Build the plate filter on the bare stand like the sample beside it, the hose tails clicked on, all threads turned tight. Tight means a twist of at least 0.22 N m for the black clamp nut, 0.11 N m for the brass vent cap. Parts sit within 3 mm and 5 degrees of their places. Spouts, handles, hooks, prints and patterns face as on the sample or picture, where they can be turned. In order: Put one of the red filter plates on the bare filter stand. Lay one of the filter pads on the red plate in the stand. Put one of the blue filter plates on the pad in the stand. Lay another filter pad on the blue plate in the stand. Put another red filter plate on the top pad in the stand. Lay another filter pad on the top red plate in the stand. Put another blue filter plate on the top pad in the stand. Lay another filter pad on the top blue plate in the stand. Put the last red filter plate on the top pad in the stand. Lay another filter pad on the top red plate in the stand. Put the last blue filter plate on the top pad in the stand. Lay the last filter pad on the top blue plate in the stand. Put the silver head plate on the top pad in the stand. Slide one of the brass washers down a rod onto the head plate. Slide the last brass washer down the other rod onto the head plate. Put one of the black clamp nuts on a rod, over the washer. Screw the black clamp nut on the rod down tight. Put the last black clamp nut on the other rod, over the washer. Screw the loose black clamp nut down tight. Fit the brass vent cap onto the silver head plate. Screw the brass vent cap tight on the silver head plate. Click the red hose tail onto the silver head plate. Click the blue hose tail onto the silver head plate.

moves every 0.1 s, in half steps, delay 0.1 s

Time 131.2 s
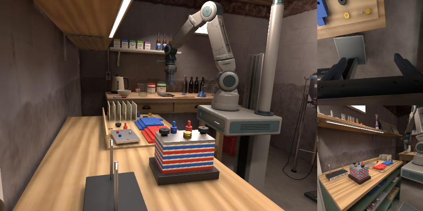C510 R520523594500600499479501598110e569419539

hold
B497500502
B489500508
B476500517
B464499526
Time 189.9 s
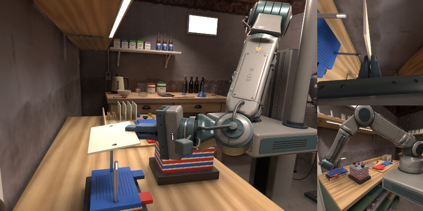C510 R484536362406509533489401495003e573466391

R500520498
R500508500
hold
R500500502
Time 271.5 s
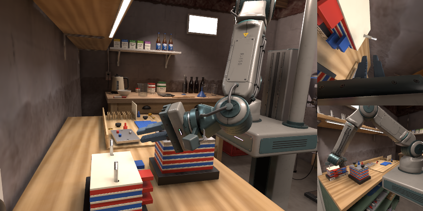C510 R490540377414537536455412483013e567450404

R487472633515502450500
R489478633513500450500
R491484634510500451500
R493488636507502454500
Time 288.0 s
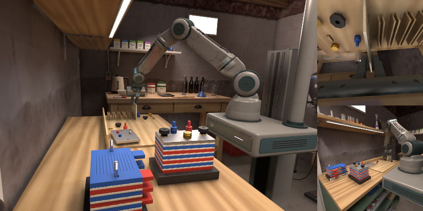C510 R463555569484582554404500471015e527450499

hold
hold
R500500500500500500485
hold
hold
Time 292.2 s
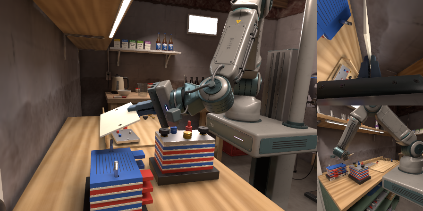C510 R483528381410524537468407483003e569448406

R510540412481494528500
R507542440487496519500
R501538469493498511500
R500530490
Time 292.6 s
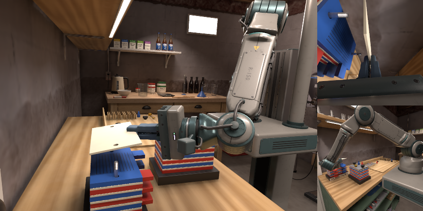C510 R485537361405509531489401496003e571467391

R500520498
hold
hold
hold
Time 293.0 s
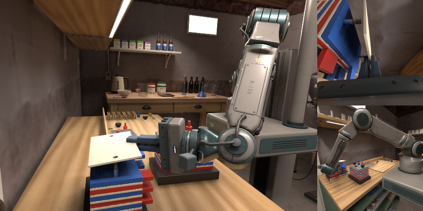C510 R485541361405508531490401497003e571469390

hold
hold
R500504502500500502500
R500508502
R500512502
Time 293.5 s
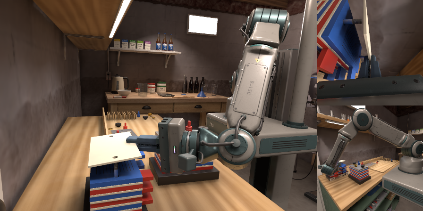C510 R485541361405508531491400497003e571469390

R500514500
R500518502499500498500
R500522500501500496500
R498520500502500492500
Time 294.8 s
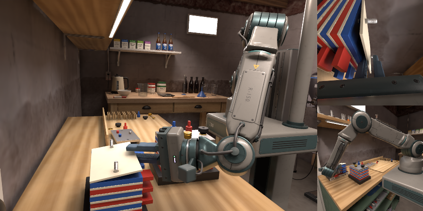C510 R485547361406512531486401496013e570472389

R511498497
R511498497
R522496493
R531496491
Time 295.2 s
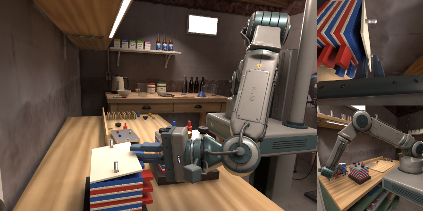C510 R488547360406512531486401496013e572471389

R530492497496502499500
R516490508491506496500
R500484531481514493500
R489482553472522489500
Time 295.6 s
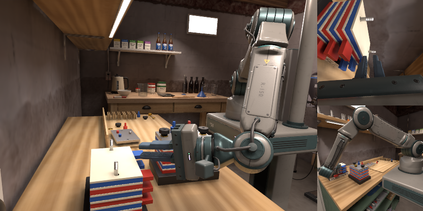C510 R493545361407517534483401503013e573467391

R478482573464530487500
R473486584458534485500
R471492592458538485500
R470496594460542486500
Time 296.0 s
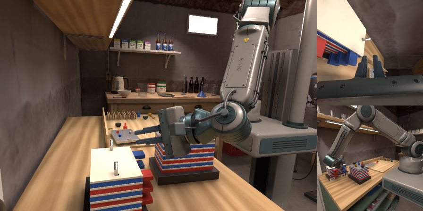C510 R488542375417534545478407530013e568459398

R472500594462544486500
R473504592462544488500
R474508595464544489500
R475510593463544491500
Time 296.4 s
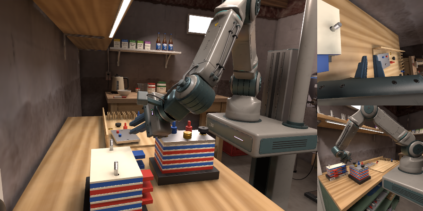C510 R482543397439557556486423563013e558448412

R475512591465544491500
R476514589465546493500e456478561
R478518587467548494500e455482563
R479518585466548496500
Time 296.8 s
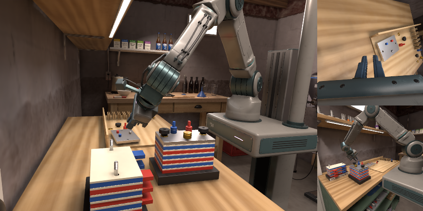C510 R478545413458572556504440580013e551444421

R481520584466546496500
R480518581466546498500
R482518582468548498500
R482520580468548498500
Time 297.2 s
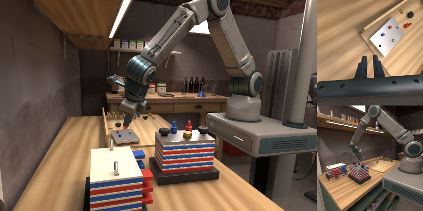C510 R473550432480586546534462586013e542441436

R483520576467548500500
R483520574469548500500
R484520572469550500500
R484520570469550500500
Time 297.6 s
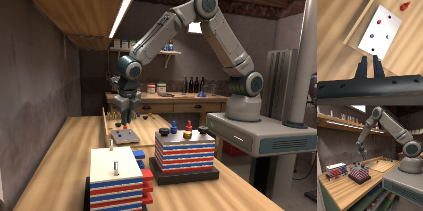C510 R470554445493594533559478577013e537440446

R487520569468548502500
R487520567470548503500
R489518561471546501500
R489518553473542501500
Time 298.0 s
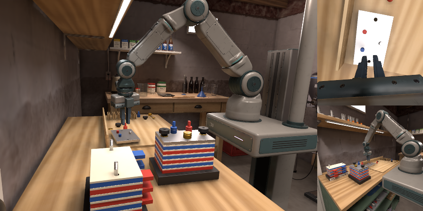C510 R467558459499599513583494555013e533441460

R492516539481532501500
R496512524489520501500
R500506508494508500500
hold
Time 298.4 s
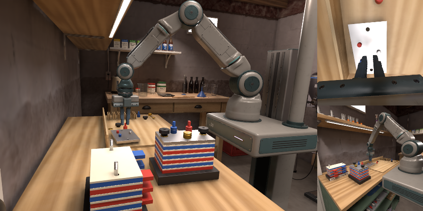C510 R466561466500600500593500538013e530442470

R500500502500500500500
hold
R500500498500500500540
R500504500500500500540
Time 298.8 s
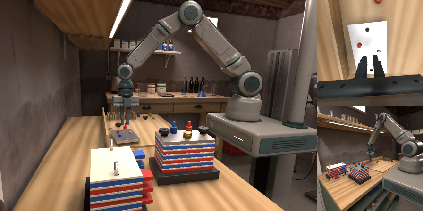C510 R466561466500600500593500537013e530442471

R500506500500500500540
R500508500500500500540
R500508498500500500540
R500510500500500500515
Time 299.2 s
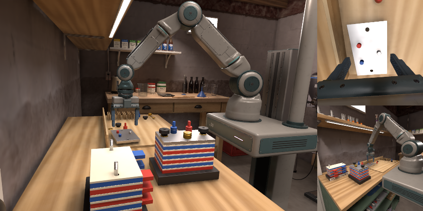C510 R466562466500600500593500537104e529443471

R498514500
R499526498
R499538498
R500540498
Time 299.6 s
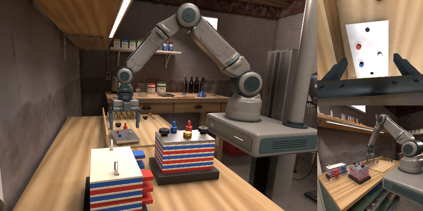C510 R466566466500600500593500537107e528445470

R500534500
R500528500
R500522500
R500514500
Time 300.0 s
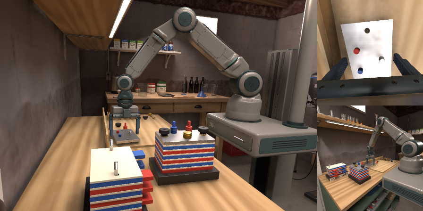C510 R465573466500600500593500537107e524449470

hold
hold
hold
R500500500500500500479
hold
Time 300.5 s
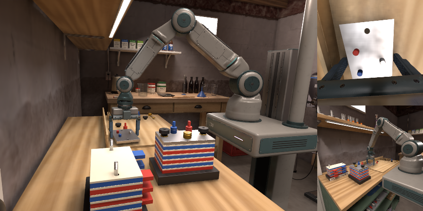C510 R465574466500600500593500537107e523450470

hold
hold
R500492500
R500482500
R501460496502498500500
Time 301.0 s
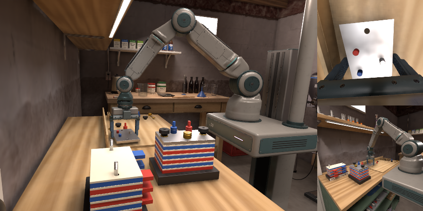C510 R465574466500600500593500537100e523450470

R504438493e530466503
R509414482500490500500e543454502
R517398465498482500500e554446497
R527396443500468500500
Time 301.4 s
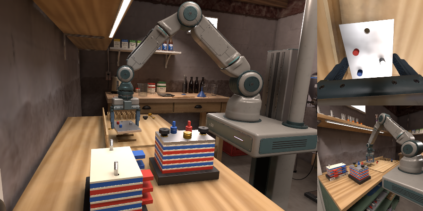C510 R467560463500600500591500542100e529443470

R533408424500458500500
R535426416500448500500
R533444418500444500500
R531458419500444500500
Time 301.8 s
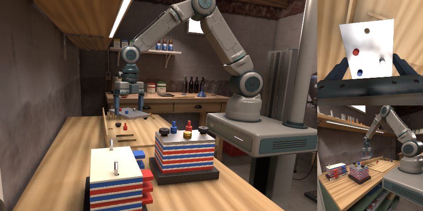C510 R473543448500600500573500568100e541433467

R528468420500444500500
R525478424500442498500
R522482427500442500500
R520486429500444500500
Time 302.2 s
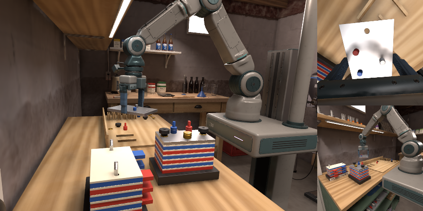C510 R479538432500600500540499592100e545431463

R517488430498444500500
R516492430498444500500
R513496433500442500500
R513498433500442500500
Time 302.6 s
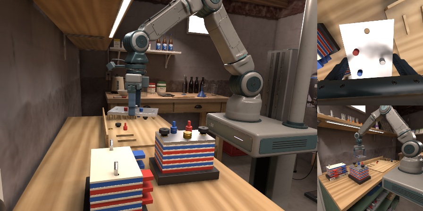C510 R482536418500600500501500600100e545431460

R511498433500444500500e479518486
R508498434500444500500
R506500435500444500500
R504500435498442500500
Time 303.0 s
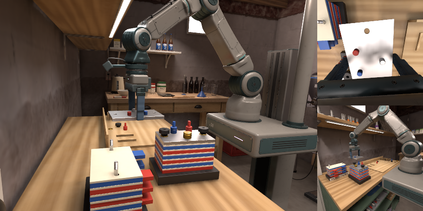C510 R484536404500600501460500592100e541435457

R504502435500442500500
R501502436500442500500
R500502436500444500500
R498502435498444500500
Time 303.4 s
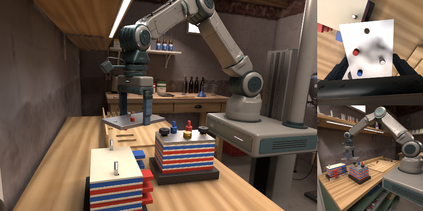C510 R485537391501600501426500567100e536440452

R496502435498444501500
R493502436500442502500
R491502436500442500500
R490502434500442500500
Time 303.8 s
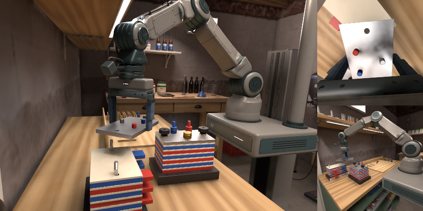C510 R483538378500600501405500532100e531447446

R486502433500444500500
R484500434500444500500
R479500435500446500500
R479504443498454501500
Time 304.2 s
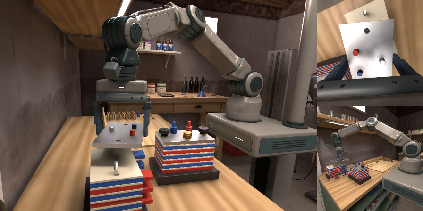C510 R480539364501600501400501492100e526458436

R484508457498466501500
R490512475500480502500
R494514490500492500500
R500512498
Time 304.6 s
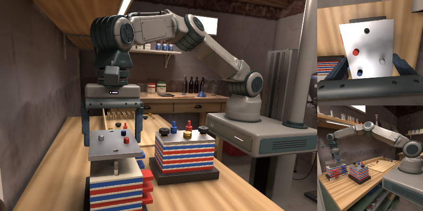C510 R477542355500600501404501471100e524468428

R500504502
hold
hold
hold
R501498502
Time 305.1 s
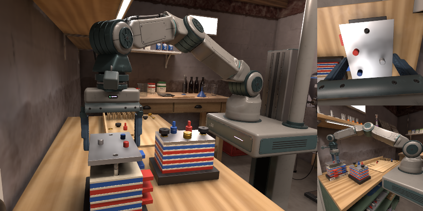C510 R477543356501600501404501471100e524469428

R503500503
R502502500
R502504500
R500510500
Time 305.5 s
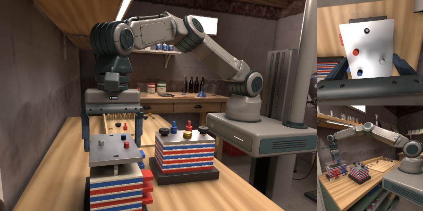C510 R477544356501600501404501471100e524468428

R500514502
R500520502
R502522500
R502520500
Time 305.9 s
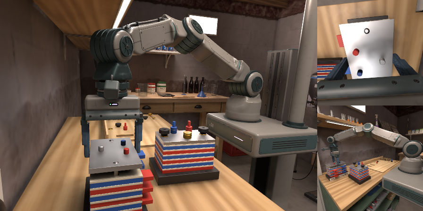C510 R477548356501600501404501471100e523470428

R500516500
hold
R502502500
hold
hold
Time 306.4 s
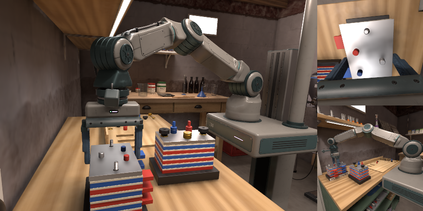C510 R477551356501600501404501471100e523471428

R500498500498498500510
R500494500
R500490502500500500500e496500507
R500488500
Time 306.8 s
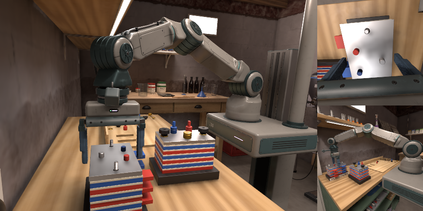C510 R478549356501600500405501470110e522471428

R500490500
R499488504
R493480519500506500500
R486474540500512500500
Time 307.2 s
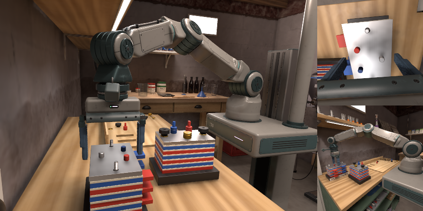C510 R477547356501600500404501471110e522471429

R476478572500522500500
R469488599500528500500
R466496619500534500500
R468500626500538500500
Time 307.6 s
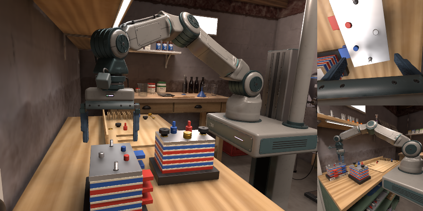C510 R472544372500600500401501487110e522463439

R471504631500540500500
R474506630500540498500
R473510631500538498500e503472577
R474512630500538500500e506476576
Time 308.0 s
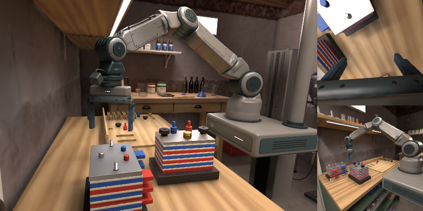C510 R466545399501600500401501515110e522454455

R476512630500540500500
R478512630500540500500
R476514630500538500500
R476518630502538500500
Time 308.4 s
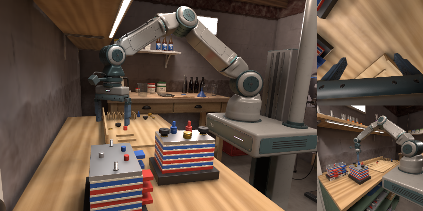C510 R461548425500600499409501542110e524449470

R476518630502538500500
R474520628500538500500
R474522628500538500500
R472524629500538500500e494516556
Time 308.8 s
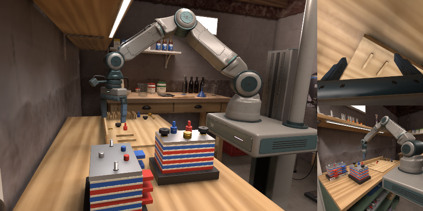C510 R456552452500600499424501565110e525448481

R468524626502536500500e492522556
R466526626500534500500
R463532623500534500500
R462534620500532500500
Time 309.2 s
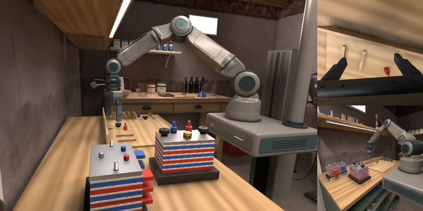C510 R449557478500600499443501582110e524452492

R459536605502528500500
R462536587502522500500
R469532556502514500500
R482524532500508500500
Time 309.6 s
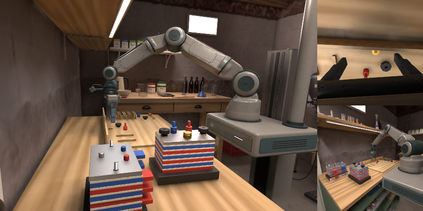C510 R441564498500600500459500591110e519463499

R491512512
hold
hold
hold
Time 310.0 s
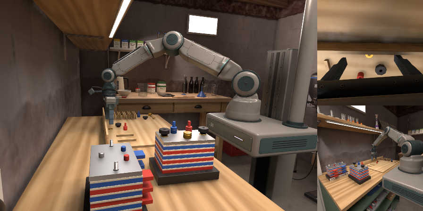C510 R439567500501600500461500592110e517467501

R502506500500502500460
R502510500500504500460
R504512499500504500460
R504512499500502500466
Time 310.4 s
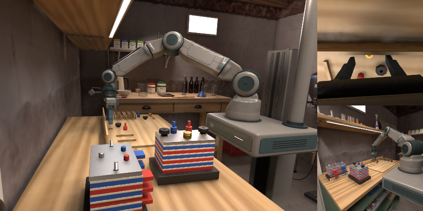C510 R440568500500600500463500593055e517467501

R506522500500506500500
R506534500500508500500
R506538500500506500500
R504532499
